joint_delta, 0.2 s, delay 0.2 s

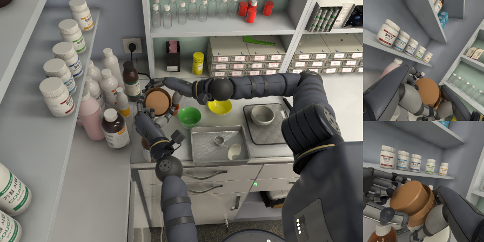R joints 129 127 -131 133 20 -39 80, 442 -480 194, 68 11 -73, 63 -60 49, 93, tips 15 -9 124, 20 101 126, 4 96 126, -13 96 122, -28 98 105. L joints 63 -19 -81 66 -14 -10 142, 439 -425 249, -29 -94 -19, -89 34 -30, 55, tips 15 3 125, 15 -92 126, 6 -43 74, -10 -40 66, -22 -39 60. Torso joints 712. Camera 403 120 884, -5 -60 -80, -100 6 1

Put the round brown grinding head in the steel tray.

R497501507508499493498485t502541503i502488503m500489500r500495501l500500500 L499503500507500497500493t500494500i500503500m500500500r500500501l500500500
